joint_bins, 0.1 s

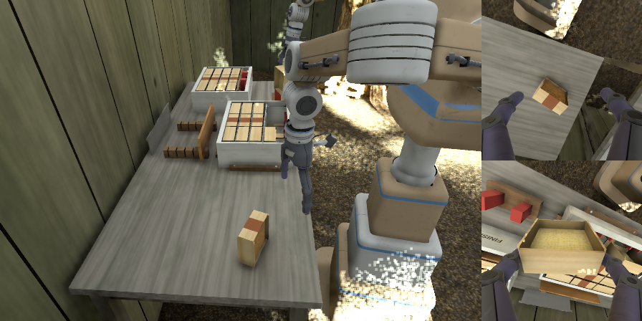R joints 107 53 -120 74 -64 16 -7, 470 -453 250, 18 11 -98, -51 86 0, 103, tips 0 -60 147, 0 59 147. L joints 112 44 -123 116 -67 7 99, 343 306 237, 0 0 -100, -49 87 0, 111, tips 0 64 146, 0 -64 146. Torso joints 631. Base. Camera 311 871 728, 22 -78 -58, -97 -25 -4

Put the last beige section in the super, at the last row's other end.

128 129 128 129 128 127 128 178 128 128 128 128 128 128 128 128 128 129 128 128 129 225 128 128 128 128 128 128 128 140 129 128
